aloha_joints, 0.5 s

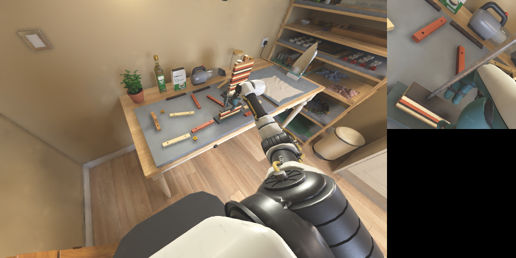R joints 26 48 75 52 -68 -11, 521 -555 114, -1 1 -100, 100 0 -1, 32, tips 15 23 125, 24 70 125, 6 71 126, -10 41 63, -22 40 57. Torso joints 340. Base. Head -29 49. Camera 79 -43 666, 55 -31 -78, -48 -88 2
[0.452, 0.843, 1.316, 0.911, -1.179, -0.201, 0.34, 0.015, 0.023, 0.125, 0.024, 0.070, 0.125, 0.006, 0.071, 0.126, -0.010, 0.041, 0.063, -0.022, 0.040, 0.057, 0.340, 0.000, 0.000, 0.000, -0.498, 0.850]

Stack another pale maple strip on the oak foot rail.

[0.504, 0.912, 1.406, 0.947, -1.294, -0.130, 0.36, 0.015, 0.022, 0.125, 0.024, 0.072, 0.125, 0.006, 0.071, 0.125, -0.010, 0.040, 0.066, -0.021, 0.039, 0.060, 0.340, 0.000, 0.000, 0.000, -0.498, 0.849]
